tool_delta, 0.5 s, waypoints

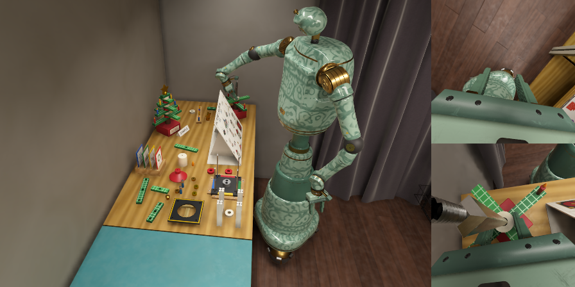R 155 1012 2097, 55 83 -2, -2 0 -100, 42. L 566 1296 1230, 9 98 -18, -97 4 -25, 54. Base. Camera 1954, 0 56 83, 100 0 0

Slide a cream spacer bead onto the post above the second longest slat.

R500500500500500500515 L499500499500500500500 B500500500
